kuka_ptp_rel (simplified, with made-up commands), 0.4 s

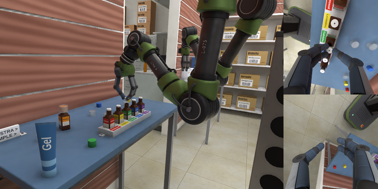R joints 17 20 124 -17 -111 -163, 501 -375 998, -5 5 -100, -70 71 7, 33, tips 0 -25 146, 12 24 146, -12 24 146. L joints -3 -4 136 -14 -98 -162, 426 225 907, -6 -3 -100, 93 37 -7, 7, tips 0 12 144, 12 -13 146, -12 -12 146. Torso joints 568. Base. Camera -155 765 1091, 66 -72 -22, -73 -68 4

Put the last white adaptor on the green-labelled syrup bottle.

R: PTP_REL {A1 0.00, A2 -0.01, A3 0.05, A4 0.00, A5 -0.02, A6 -0.01}
R: GRIP(33.0)
L: PTP_REL {A1 0.23, A2 -0.59, A3 0.22, A4 0.14, A5 0.42, A6 -0.07}
L: GRIP(0.0)
